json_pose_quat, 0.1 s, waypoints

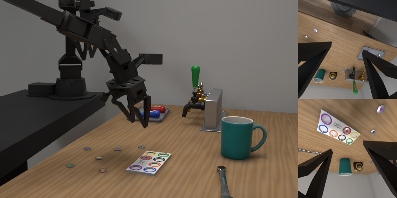R 489 -165 906, 34 19 -92, -59 80 -5, 66. L 284 73 1044, 6 5 -100, 3 100 5, 66. Camera 636 -935 1105, -15 97 -19, 99 16 1
{"right": {"position": [0.489, -0.165, 0.906], "rotation": [0.197, -0.312, 0.929, 0.037], "gripper": 0.066}, "left": {"position": [0.284, 0.073, 1.044], "rotation": [0.030, 0.015, 0.999, 0.026], "gripper": 0.066}}

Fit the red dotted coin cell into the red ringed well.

{"done": true}
